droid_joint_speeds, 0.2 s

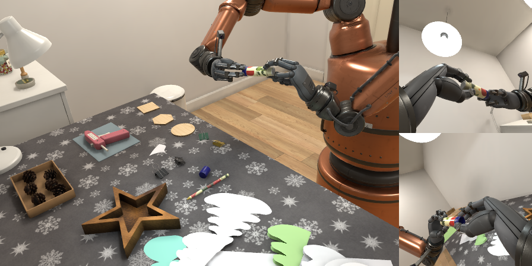R joints 33 63 35 72 55 62 -46, 588 -78 299, -34 94 0, 93 33 18, 15, tips 14 24 104, 20 50 105, 5 54 104, -9 36 47. L joints 17 62 17 97 -70 -85 28, 562 -8 304, 35 -94 0, -33 -12 -94, 16, tips 12 -28 104, 20 -54 105, 5 -58 105, -9 -37 47. Torso joints 98. Camera 1170 569 642, -47 -71 -51, -80 60 -10

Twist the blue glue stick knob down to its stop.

[0.05, 0.34, 0.23, -0.29, -0.03, 0.31, -0.62, 1.00, -0.008, -0.002, 0.002, 0.000, 0.000, 0.000, 0.000, 0.000, 0.000, 0.000, 0.000, 0.000, 0.17, -0.34, 0.36, 0.85, 1.13, 0.69, 0.87, 1.00, 0.000, -0.005, -0.003, 0.000, 0.000, 0.000, 0.000, 0.000, 0.000, 0.000, 0.000, 0.000, 0.000]
